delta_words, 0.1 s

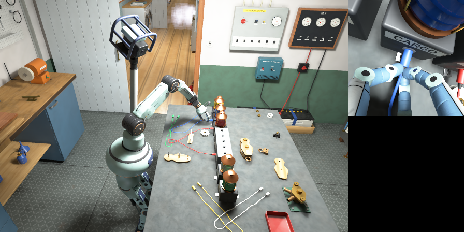R 304 1151 1623, 59 80 -15, -24 0 -97, 1, tips 0 -13 145, -1 3 145, -9 1 149. Base. Camera 1196, 1 57 82, 100 -1 0

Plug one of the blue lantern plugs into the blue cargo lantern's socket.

R left 6 tipaway 0 open 21t500518490i479485481m532485474 B500500500
